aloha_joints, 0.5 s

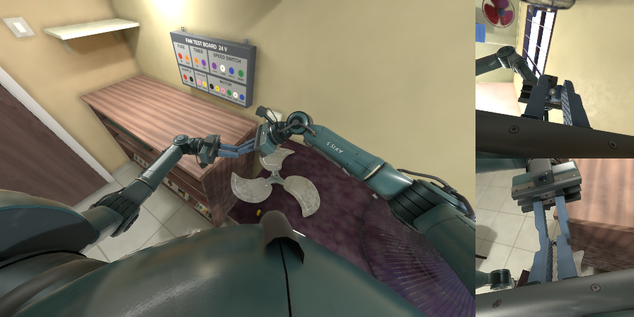R joints 59 19 -66 81 -88 57 -45, 501 80 989, -1 77 -64, 100 1 0, 8. L joints 28 24 -22 66 121 -81 -93, 501 102 970, 1 -100 0, 100 1 0, 20. Torso joints 469. Base. Head 11 49. Camera 106 16 1394, 65 13 -75, 20 -98 0
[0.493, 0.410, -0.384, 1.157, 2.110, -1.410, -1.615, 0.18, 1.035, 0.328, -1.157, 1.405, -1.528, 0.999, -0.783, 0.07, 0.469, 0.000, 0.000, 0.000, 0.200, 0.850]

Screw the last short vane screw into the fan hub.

[0.474, 0.497, -0.323, 1.168, 2.098, -1.453, -1.698, 0.21, 1.040, 0.372, -1.146, 1.366, -1.475, 1.091, -1.107, 0.05, 0.469, 0.000, 0.000, 0.000, 0.201, 0.847]
